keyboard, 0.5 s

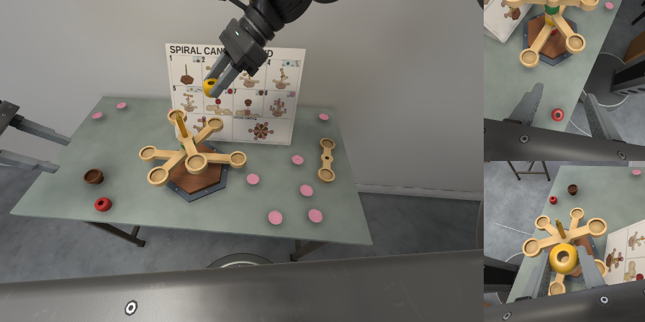R -63 243 367, -66 71 -24, -34 0 94, 36. L -367 297 224, 57 82 11, 18 0 -98, 58. Base. Head -4 55. Camera 1269, 0 82 57, 100 0 0

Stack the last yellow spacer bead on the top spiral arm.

R> a26 f6 s12 q4 x35 L> a36 f109 s17
